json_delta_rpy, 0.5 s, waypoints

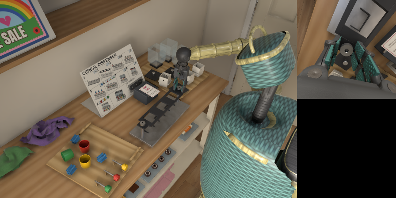R 568 -397 140, 0 -1 -100, 97 23 0, 37. Base. Camera -26 795 1229, 42 -61 -67, -81 -59 3

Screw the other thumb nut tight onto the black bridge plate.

{"arm": {"position": {"x": -0.2, "y": 0.0, "z": 0.0}, "rotation": {"roll": 0.0, "pitch": 0.0, "yaw": 5.5}, "grip": 0.16}}
